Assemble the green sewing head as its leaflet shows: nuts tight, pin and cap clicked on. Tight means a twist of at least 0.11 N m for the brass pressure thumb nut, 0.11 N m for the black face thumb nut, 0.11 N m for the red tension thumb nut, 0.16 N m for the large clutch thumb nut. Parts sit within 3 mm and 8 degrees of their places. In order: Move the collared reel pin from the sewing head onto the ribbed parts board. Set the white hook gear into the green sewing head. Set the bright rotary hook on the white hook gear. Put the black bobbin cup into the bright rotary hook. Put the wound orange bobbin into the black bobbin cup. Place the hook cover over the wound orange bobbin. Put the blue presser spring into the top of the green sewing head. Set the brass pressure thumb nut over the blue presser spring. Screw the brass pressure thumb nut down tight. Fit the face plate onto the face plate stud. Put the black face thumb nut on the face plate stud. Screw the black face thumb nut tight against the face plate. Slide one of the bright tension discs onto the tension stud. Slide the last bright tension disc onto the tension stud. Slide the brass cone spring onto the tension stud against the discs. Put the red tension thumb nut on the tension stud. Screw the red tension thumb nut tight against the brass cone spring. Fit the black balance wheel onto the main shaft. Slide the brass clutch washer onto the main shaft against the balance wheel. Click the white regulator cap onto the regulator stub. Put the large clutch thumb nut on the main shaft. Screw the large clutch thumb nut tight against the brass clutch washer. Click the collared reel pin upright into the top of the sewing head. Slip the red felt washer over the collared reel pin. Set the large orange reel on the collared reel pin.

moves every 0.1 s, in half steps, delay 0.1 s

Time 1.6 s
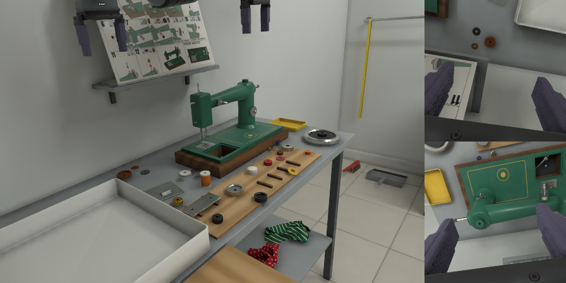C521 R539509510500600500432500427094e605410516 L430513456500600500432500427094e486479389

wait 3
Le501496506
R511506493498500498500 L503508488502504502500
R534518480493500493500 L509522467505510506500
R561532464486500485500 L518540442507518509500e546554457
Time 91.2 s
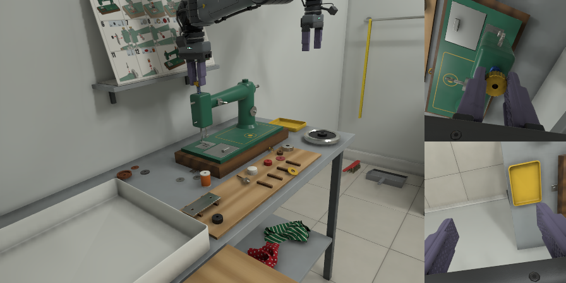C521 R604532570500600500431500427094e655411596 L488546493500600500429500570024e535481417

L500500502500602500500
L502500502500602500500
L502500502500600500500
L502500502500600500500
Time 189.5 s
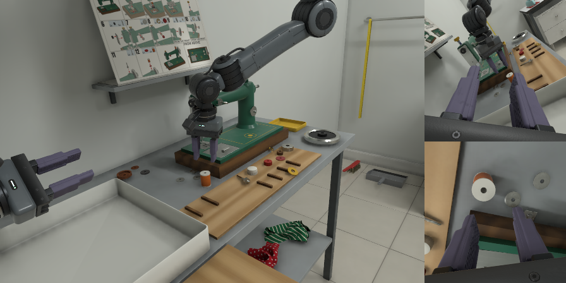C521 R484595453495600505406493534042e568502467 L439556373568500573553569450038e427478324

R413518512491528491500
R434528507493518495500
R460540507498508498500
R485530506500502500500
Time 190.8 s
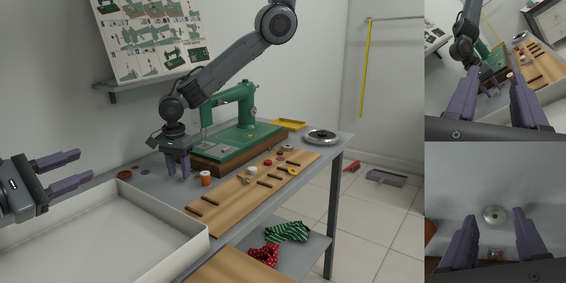C521 R469610456500600500412500547042e542503460 L439556373568500573553569450038e427478324

R500510500
hold
hold
R500502500500500500495
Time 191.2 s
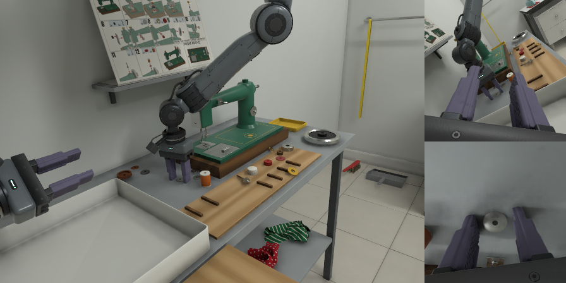C521 R469612456500600500412500547042e541502459 L439556373568500573553569450038e427478324

hold
hold
R502502500500500500495
hold
R500502502500500500495
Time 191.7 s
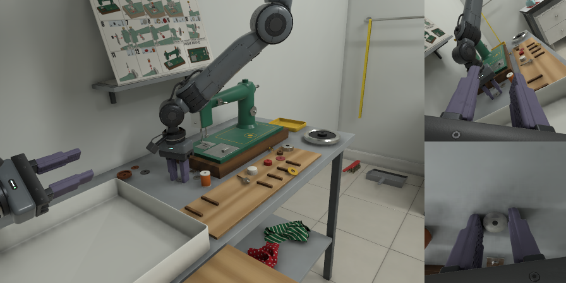C521 R469612456500600500412500547032e541502459 L439556373568500573553569450038e427478324

hold
R500502500500500500495
hold
hold
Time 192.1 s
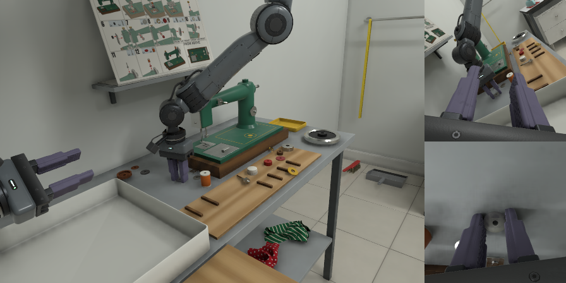C521 R469612456500600500412500547025e541502459 L439556373568500573553569450038e427478324

R500498500
R502478502500500500495
R502454502e539504510
R511448505501502506500e558506514
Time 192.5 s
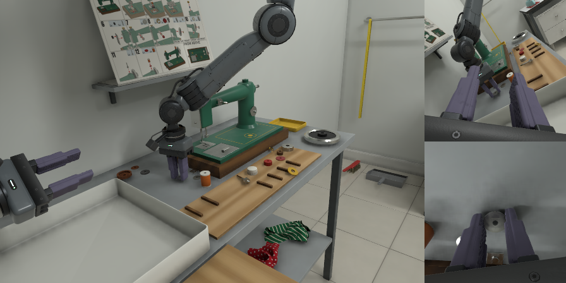C521 R469607456500600500412500547025e545503460 L439556373568500573553569450038e427478324

R515454510504504516500
R523466511507506523500
R526472513506508532500
R530474515506510536500
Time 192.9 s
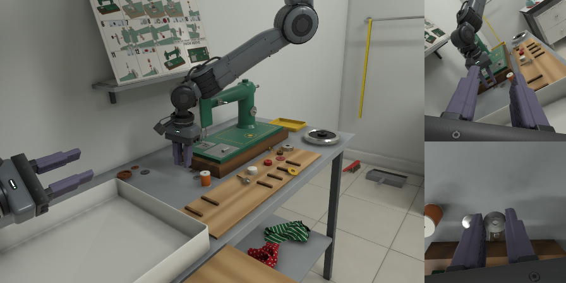C521 R473598458483598504415483551025e563503464 L439556373568500573553569450038e427478324

R532474516506510536500
R532472516506508536500
R530472519506508536500
R532474518504508534500
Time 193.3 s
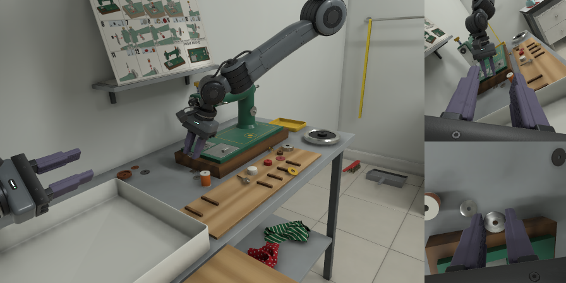C521 R481592462458590510427459555025e582499469 L439556373568500573553569450038e427478324

R532472516504508534500e562472515
R532470518504508536500
R534472518504508536500
R534472516502508536500
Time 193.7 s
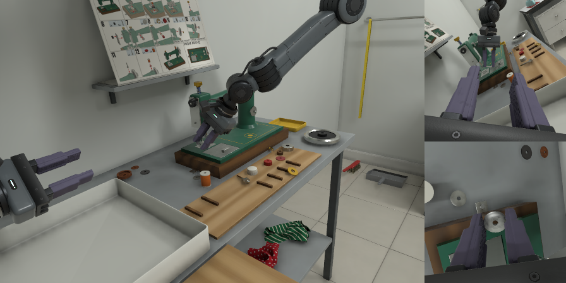C521 R488585466436575516444441558025e595493472 L439556373568500573553569450038e427478324

R534472516502508536500
R537472520508514531500
R539472522513520527500
R537472522513524525500
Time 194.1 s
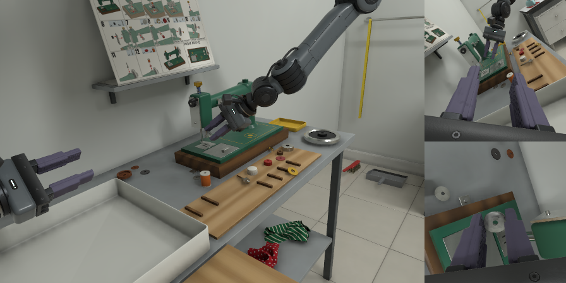C521 R495580470423559524463428559025e602489470 L439556373568500573553569450038e427478324

R539474522513524525500
R541474522515522526500e510498463
R541472522515522526500
R541472524513522527500
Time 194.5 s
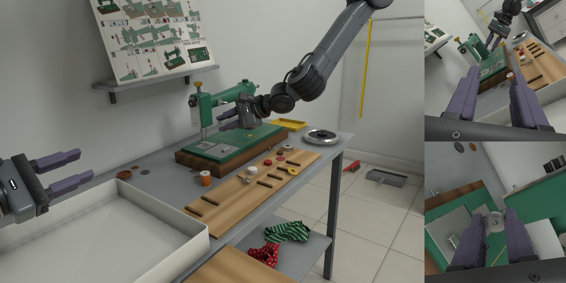C521 R505573476419537545492416554025e606488459 L439556373568500573553569450038e427478324

R543474521513522527500
R543472521513520527500
R541472522513520527500
R538474520513520529500
